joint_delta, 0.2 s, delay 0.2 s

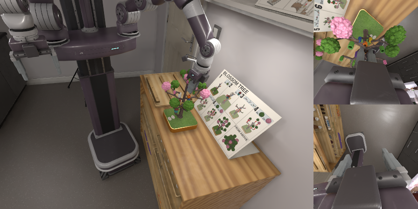R joints 15 -1 21 124 0 36 -15, 324 -257 386, 0 0 -100, 0 -100 0, 94. L joints 17 60 -3 79 -1 53 -6, 503 329 253, -17 -3 -99, 19 -98 0, 12. Torso joints 889. Base. Camera 972 -174 701, -64 42 -65, 50 86 6

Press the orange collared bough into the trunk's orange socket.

L503511512504499473498488 B500500500
